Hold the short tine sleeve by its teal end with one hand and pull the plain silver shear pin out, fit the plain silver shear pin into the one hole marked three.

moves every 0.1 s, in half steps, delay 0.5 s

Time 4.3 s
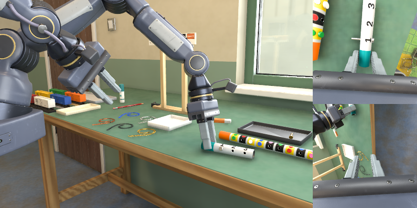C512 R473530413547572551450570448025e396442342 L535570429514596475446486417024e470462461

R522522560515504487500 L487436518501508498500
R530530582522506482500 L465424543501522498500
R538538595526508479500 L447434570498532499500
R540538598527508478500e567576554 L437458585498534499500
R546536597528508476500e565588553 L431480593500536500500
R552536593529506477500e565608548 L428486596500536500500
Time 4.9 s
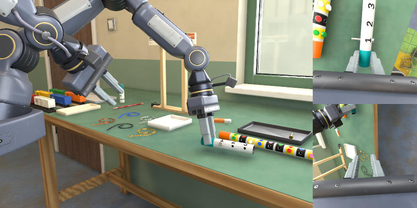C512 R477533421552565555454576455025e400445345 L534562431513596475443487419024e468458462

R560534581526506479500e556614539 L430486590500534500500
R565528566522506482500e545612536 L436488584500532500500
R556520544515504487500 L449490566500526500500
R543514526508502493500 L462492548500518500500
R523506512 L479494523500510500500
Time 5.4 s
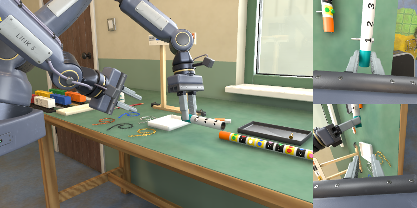C512 R489543446566539564467592477025e417465358 L518554454505596471421486440024e455448477

R509500504
hold
hold
R500498500500500500496 L498496499498500499500
R510504507
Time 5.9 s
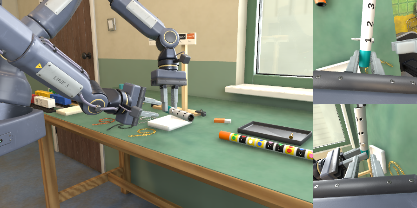C512 R501548455570529565473595486025e423484364 L508553466500596471412486455024e448445484

R520508514500502500500
R525510517
R523508516
R520506510
R513502506
L497496501
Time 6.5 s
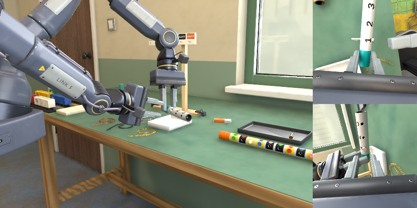C512 R503549456570529565473595486021e424487366 L508553466500596471412486455024e448445484

hold
hold
R498498499501500498478
hold
hold
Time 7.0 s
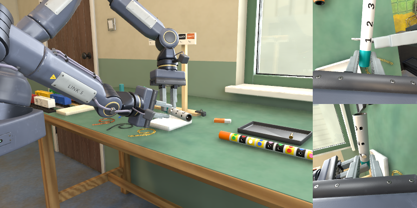C512 R508551459570529565473595486021e425492369 L508553466500596471412486455024e448445484

hold
hold
hold
R495498497
R487496494
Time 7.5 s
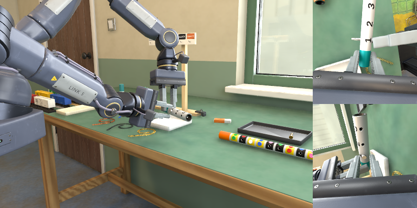C512 R508551459571528565474596487009e425493368 L508553467500596471412486455024e448445484

R479492489
R469488487
R462486483
R458484481
R461486480
R466488483 L498496499
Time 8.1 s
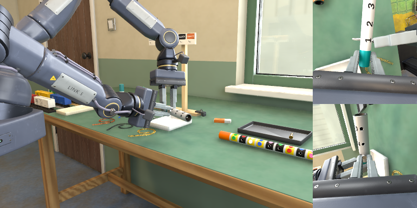C512 R507550458571528565474596487009e425491367 L508553466499596471412486456024e448445484

R479490480
R492490471
R504494460
R515496452
R521498450
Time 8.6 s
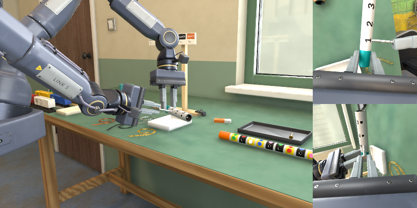C512 R497547453571528565474596487009e423483363 L508553467500596471412486455024e448445484

R521498454
R515498470
R512498481
R507500490
Re500502500
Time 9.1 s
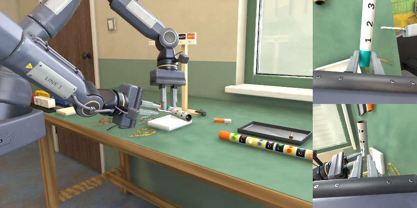C512 R500546444571528565474596487009e422484353 L508553467500596471412486455024e448445484

hold
hold
hold
R503498504
R510500507
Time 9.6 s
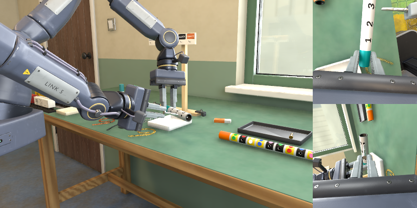C512 R503547439571528565474596487009e422486348 L508553467500596471412486455024e448445484

R510502507
R507500504
R507500504
R508502506
R504502504
hold
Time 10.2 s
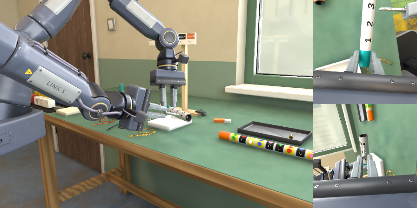C512 R505547440571528565474596487009e423488350 L508553467500596471412486455024e448445484

hold
hold
hold
R503500504500500500506
R510502507
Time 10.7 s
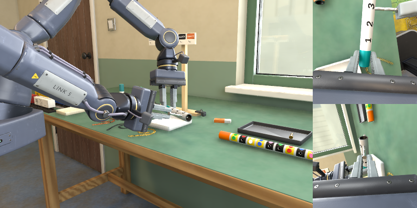C512 R507548441571528565474596487009e423490351 L508553467500596471412486455024e448445484

R517504511500498500500
R519504512
R521506511
R522506513
R522506513
R521506513
R515504510501498498500
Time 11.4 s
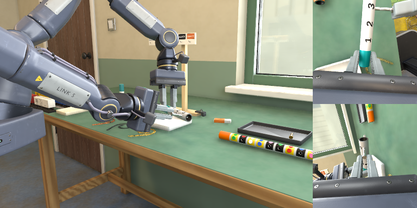C512 R510549443570529565474596486009e424494352 L508553467500596471412487455024e448445484

R512504508
R507502504
R501498503500500500500 L494496495497504501500
R491494500
R487490496500504500500
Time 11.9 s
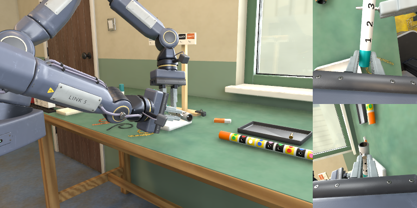C512 R516551446570528566474596486009e425504355 L508553467500596472412487454024e448445484

R487492496
R492492498
hold
hold
R496494500501500498517
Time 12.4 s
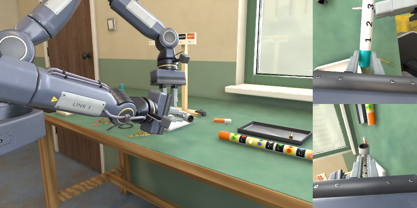C512 R516551445570529566473595486009e425503355 L508553467500596471412486454024e448445484

hold
hold
R496498500
hold
hold
R488496496e499484502
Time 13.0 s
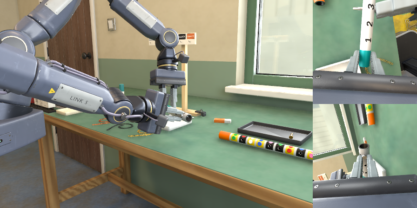C512 R515551445570529565473595487009e425501355 L508552466500595470412486455024e448445484

R474490489
R456478480 L503496490498496499500
R443466471 L515496474498490499500
R435456465 L530500453498484499500
R435450465 L546504434498476499500
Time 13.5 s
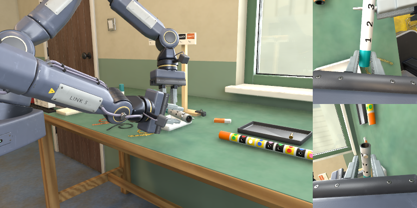C512 R515551445571528565474596487026e425500355 L508553467500596471412486455024e448445484

R439448470 L555504422497470496500
R446448473 L557504417497468496500
R457454479 L556504419496470498500
R470466485 L557506417496470498500
R481482493 L557514421497468496500
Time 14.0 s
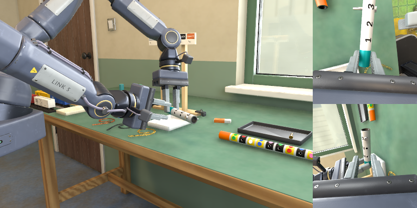C512 R501542438571528565474596487026e421480349 L514553458503595470417485445024e452447481

L553528426499468497500
R496494500 L540544442498474499500
L525554463498484499500
L509548487497492496500
L500532496
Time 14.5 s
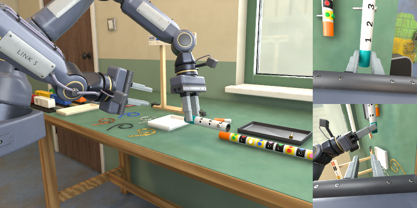C512 R492533433571528565474596487026e415468344 L530556437512595471436485425024e462452469

L496518498
L497508501500500500500
L497506501502500501513
hold
hold
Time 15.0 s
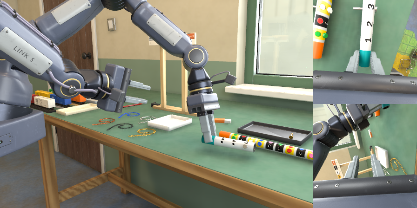C512 R492533433570528565474596487026e415468344 L536568429517594472446485417024e469461462

hold
hold
hold
L496474503
L491434509
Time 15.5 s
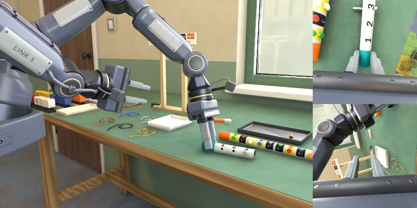C512 R492533433570528565474596487026e415468344 L536570429516595473447485417024e470462462

L489406513
L489404513
L491428509
L496462504
hold
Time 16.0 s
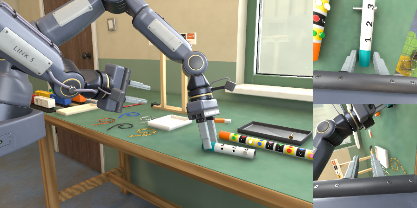C512 R492533433570528565474596487026e415468344 L536567429517595472446485417037e468458462

L498500499
hold
hold
hold
hold
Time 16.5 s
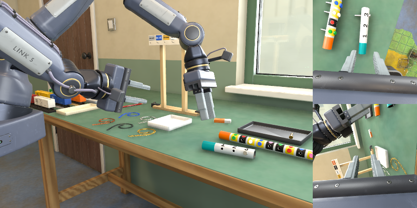C512 R492533433570528565474596487026e415468344 L534550432517595473446485417037e461450464

hold
hold
hold
hold
hold
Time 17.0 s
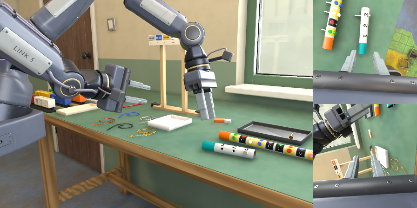C512 R492533433570528565474596487026e415468344 L534550432516595473446485417037e461450464

hold
hold
hold
hold
hold
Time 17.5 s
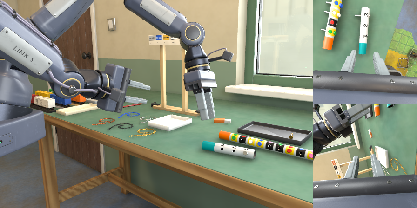C512 R492533433570528565474596487026e415468344 L534550432516595473446485417037e461450464

done
